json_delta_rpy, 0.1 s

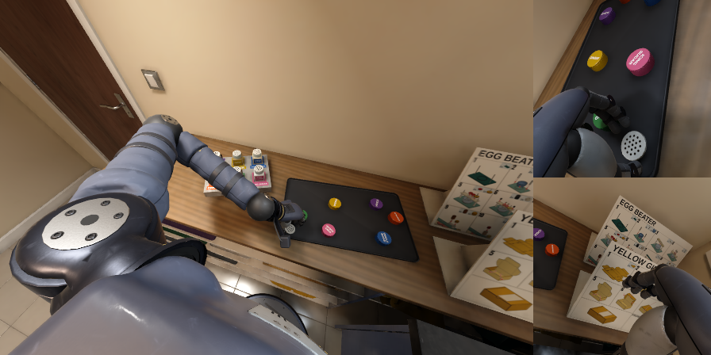R 379 -381 370, 0 0 -100, 100 0 0, 96, tips 15 -12 123, 21 106 124, 4 106 125, -13 107 122, -28 104 102. L 386 121 35, 0 0 -100, -87 50 0, 42, tips 15 -18 125, 24 -75 126, 7 -75 126, -10 -40 66, -21 -39 60. Base. Head 34 50. Camera 114 42 635, 53 35 -77, 55 -83 0

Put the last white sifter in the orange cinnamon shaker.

{"left": {"position": {"x": -0.4, "y": 0.6, "z": -4.9}, "grip": 0.44}}
